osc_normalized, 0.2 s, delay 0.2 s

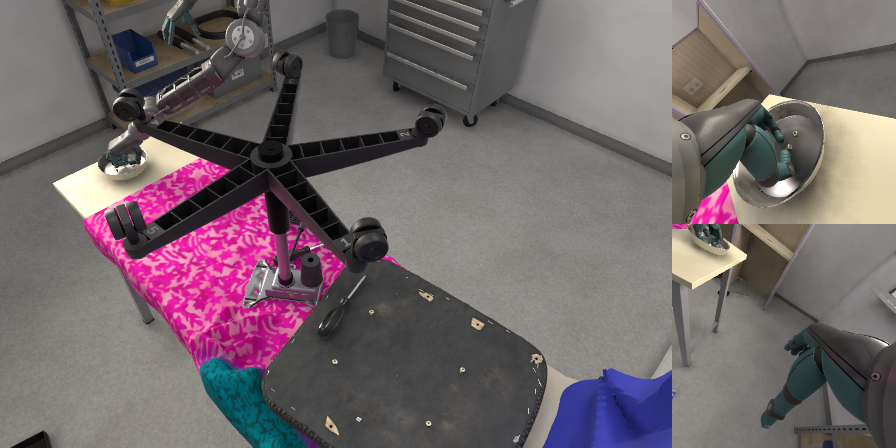R 162 -282 136, 0 0 -100, 100 0 0, 96, tips 15 -12 123, 21 106 124, 4 106 125, -13 107 122. L 593 188 12, 9 -3 -100, -94 34 -9, 5, tips 17 -32 107, 18 -62 108, 6 -43 73, -10 -40 65. Base. Camera 789 1587 1023, -41 -57 -71, -81 59 0

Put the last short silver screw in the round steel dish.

[0.000, 0.000, 0.000, 0.000, 0.000, 0.000, -1.00, 0.000, 0.000, 0.000, 0.000, 0.000, 0.000, 0.000, 0.000, 0.000, 0.000, 0.000, 0.000, -0.018, -0.001, 0.160, 0.000, 0.000, -0.014, 0.78, 0.000, 0.010, 0.000, 0.001, -0.010, 0.000, 0.000, 0.000, 0.000, 0.000, 0.000, 0.000, 0.000, 0.000, 0.000]
